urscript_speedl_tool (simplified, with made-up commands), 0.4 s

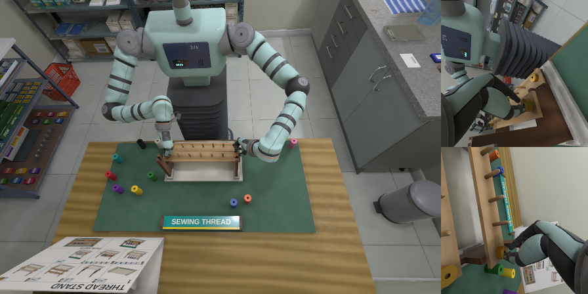R -276 762 388, -37 90 -21, 40 -5 -91, 2, tips 13 29 105, 13 49 105, 5 37 62. L 32 764 384, -41 90 -13, 41 5 -91, 2, tips 13 -29 104, 13 -49 106, 5 -37 62. Base. Camera 913, -5 88 48, 100 5 0

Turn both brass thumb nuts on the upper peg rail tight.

right: speedl(in_tool([0.002, 0.003, 0.003, 0.00, 0.00, 0.00]), a=5)
right: rq_move(250)
right: set_thumb([0.000, 0.000, 0.000])
right: set_index([0.000, 0.000, 0.000])
right: set_middle([0.000, 0.000, 0.000])
left: speedl(in_tool([-0.001, 0.000, 0.002, 0.00, 0.00, 0.00]), a=5)
left: rq_move(250)
left: set_thumb([0.000, 0.000, 0.000])
left: set_index([0.000, 0.000, 0.000])
left: set_middle([0.000, 0.000, 0.000])
set_base([0.000, 0.000, 0.000])
